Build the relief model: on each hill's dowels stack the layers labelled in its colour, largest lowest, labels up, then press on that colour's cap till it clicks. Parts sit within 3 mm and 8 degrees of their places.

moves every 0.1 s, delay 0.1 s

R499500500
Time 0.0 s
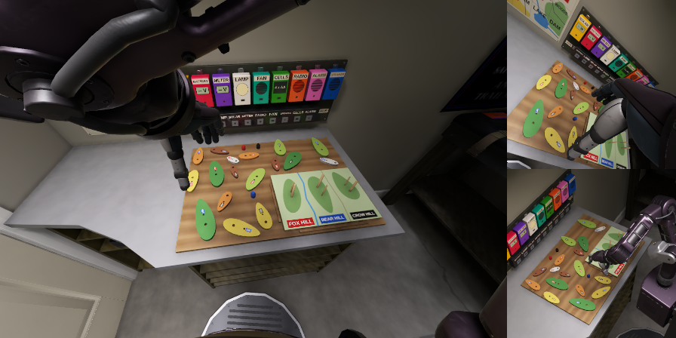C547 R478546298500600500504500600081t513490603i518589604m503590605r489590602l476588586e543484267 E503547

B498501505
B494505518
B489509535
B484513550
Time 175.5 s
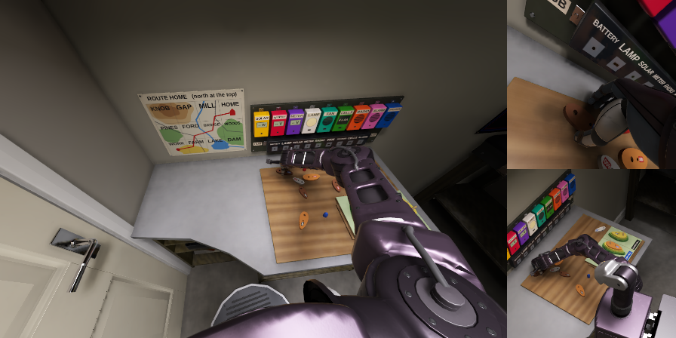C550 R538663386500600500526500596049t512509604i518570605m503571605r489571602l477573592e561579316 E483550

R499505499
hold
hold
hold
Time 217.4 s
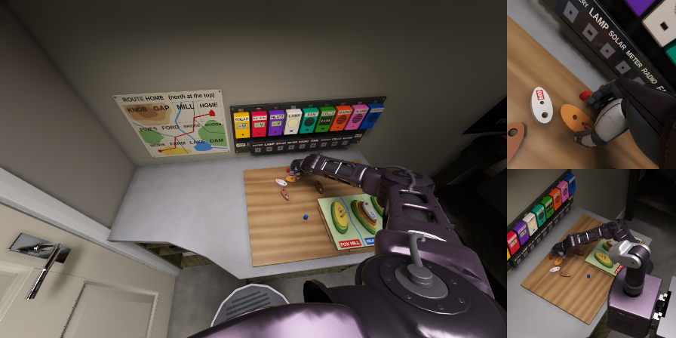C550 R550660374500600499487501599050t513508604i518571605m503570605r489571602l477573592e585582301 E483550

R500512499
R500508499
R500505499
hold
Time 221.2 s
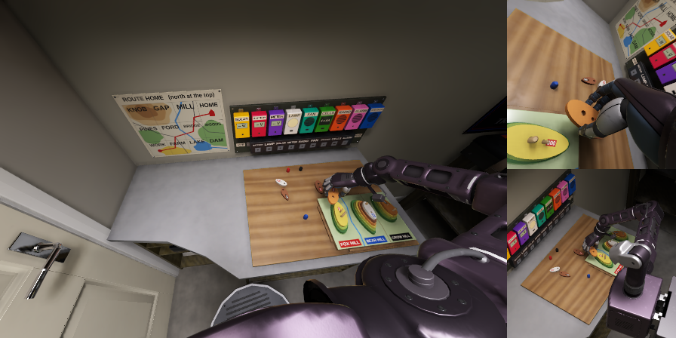C550 R579639334506600500407506536032t510519607i521563606m502564605r489571602l477573592e610557276 E483550

R518499474499480499500
R516500476499481499500
R511502484499487499500
R505504492499494499500
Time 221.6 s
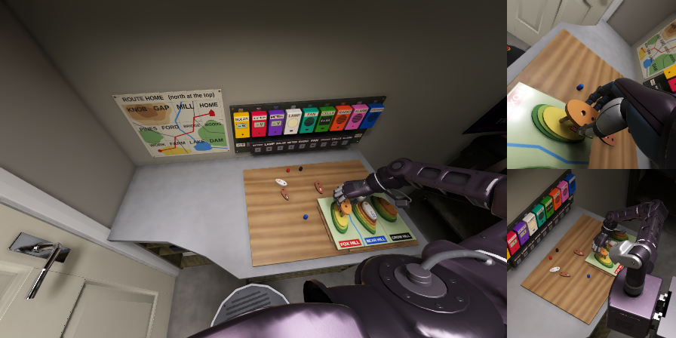C550 R586639324507600500401507510032t510519607i521563606m502564605r489571602l477573592e611554273 E483550

R501505497499498499500
R500505499
hold
R499501500
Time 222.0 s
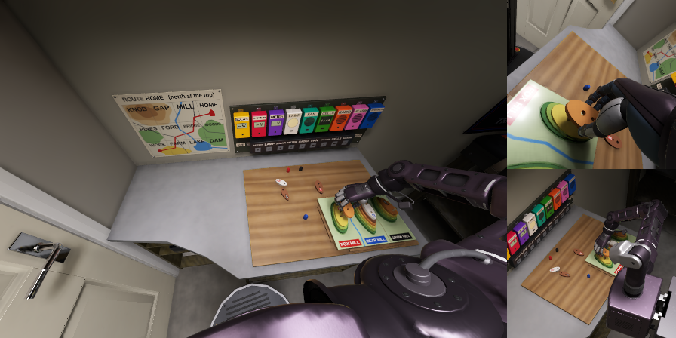C550 R587641323507600499400508506032t510519607i521563606m502564605r489571602l477573592e611555273 E483550

R499500500500499500500
hold
hold
hold
hold
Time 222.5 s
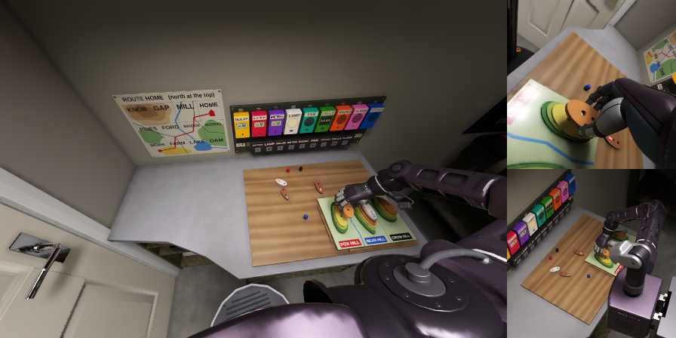C550 R587641323507600499400507505032t510519607i521563606m502564605r489571602l477573592e611555273 E483550

hold
R498499500
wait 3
R499500500499503501500
R499500500498506502500
R499502499498506502500
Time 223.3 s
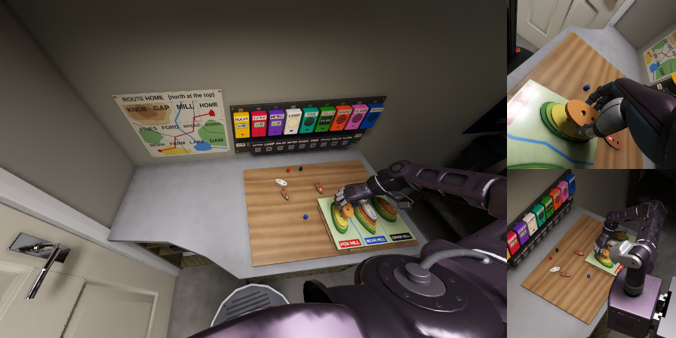C550 R587641323507600499400507507032t510519607i521563606m502564605r489571602l477573592e611555273 E483550

R499503499499504501500
R499504499
R499506499
R499508500
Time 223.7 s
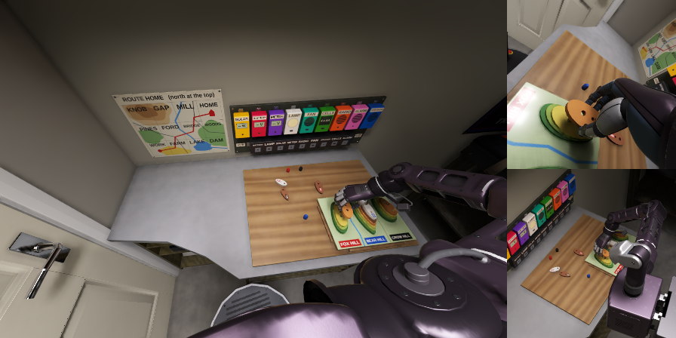C550 R587642323505600497401505513032t510519607i521563606m502564605r489571602l477573592e611556274 E483550

R499509500
R499509500
R499508500
R499505500
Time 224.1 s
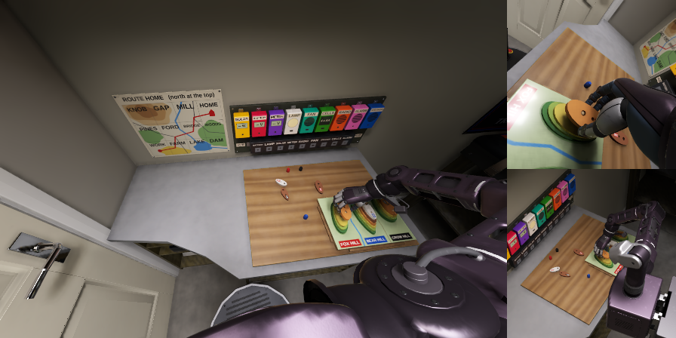C550 R587646323505600497401505513032t510519607i521563606m502564605r489571602l477573592e610557275 E483550

hold
hold
hold
R499504499
R499508499
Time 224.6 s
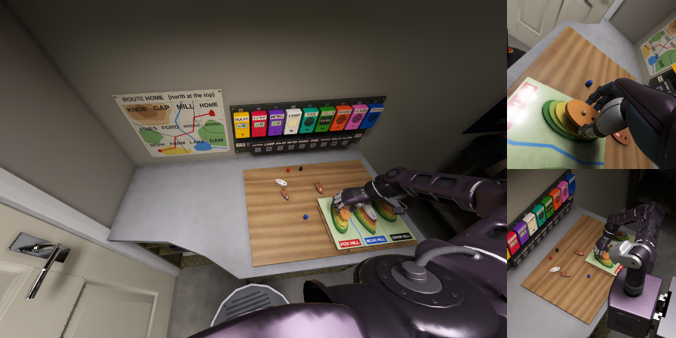C550 R587647323505600497401505512032t510519607i521563606m502564605r489571602l477573592e610558276 E483550

R499511500
R498510500
R498508500
R499505500
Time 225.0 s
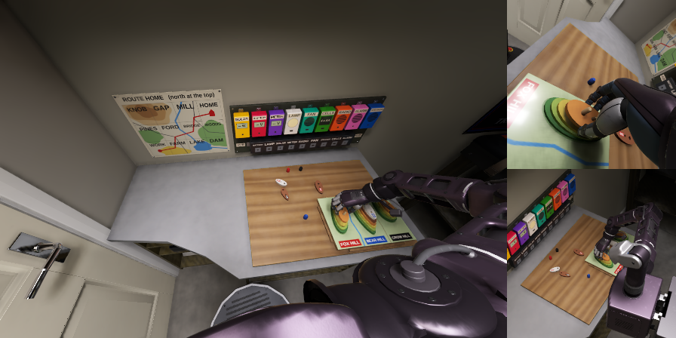C550 R587651323505600497401505512032t510519607i521563606m502564605r489571602l477573592e609560277 E483550

R499503500
hold
hold
hold
